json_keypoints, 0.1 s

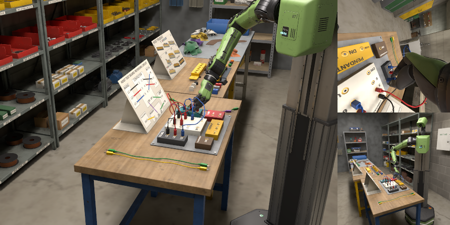R 294 -368 943, 42 -39 -81, 59 80 -8, 2, tips 14 35 125, 16 57 126, 7 45 62, -10 44 55. Base. Camera 1401 1018 1676, -52 -76 -40, -83 56 1
{"arm": {"points": [243.1, -320.6, 1040.9, 287.7, -376.7, 944.0, 300.4, -359.3, 942.2], "thumb": [13.8, 34.6, 124.9], "index": [15.8, 57.3, 125.9], "middle": [6.8, 45.2, 62.1], "ring": [-10.4, 43.7, 55.2]}, "base": [0.0, 0.0, 0.000]}

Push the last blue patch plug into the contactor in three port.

{"arm": {"points": [249.3, -330.3, 1026.2, 294.1, -386.2, 929.4, 307.1, -370.8, 928.6], "thumb": [16.3, 47.7, 120.9], "index": [17.8, 45.0, 121.9], "middle": [6.8, 45.2, 62.0], "ring": [-10.4, 43.7, 55.1]}, "base": [-0.3, 0.0, 0.000]}
